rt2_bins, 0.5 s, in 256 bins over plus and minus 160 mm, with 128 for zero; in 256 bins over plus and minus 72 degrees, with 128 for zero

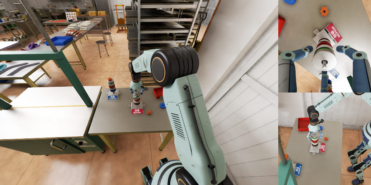R 539 21 156, -1 0 -100, -3 100 0, 72, tips 0 -44 146, 38 22 146, -38 22 146. Base. Camera 49 182 718, 65 -24 -72, -35 -94 0

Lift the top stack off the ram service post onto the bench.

0 128 127 125 128 128 127 142 128 132 128 125 126 128 132 126 128 128 128 128
